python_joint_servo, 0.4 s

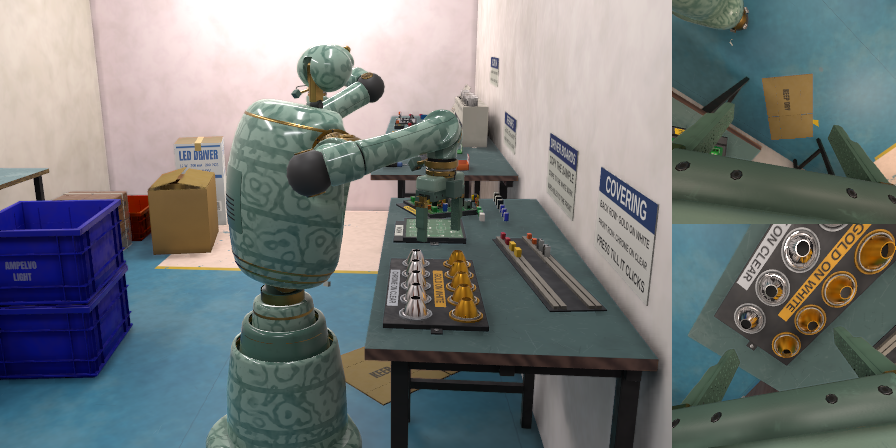R joints 100 127 -70 128 -124 128 -160, 218 -524 181, -1 -1 -100, 89 45 -1, 110. L joints 126 1 73 109 22 120 24, 289 544 272, 0 0 -100, 0 100 0, 110. Torso joints 226. Base. Camera -429 -1731 564, 31 91 -26, 94 -33 -2
right.servo_j([1.738, 2.208, -1.226, 2.233, -2.167, 2.242, -2.786])
right.gripper.move(0.110)
left.servo_j([2.198, 0.016, 1.276, 1.900, 0.387, 2.089, 0.425])
left.gripper.move(0.110)
torso.move(0.226)
base.move(0.000, 0.000, 0.000)

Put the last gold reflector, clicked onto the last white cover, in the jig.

right.servo_j([1.737, 2.210, -1.222, 2.238, -2.161, 2.246, -2.783])
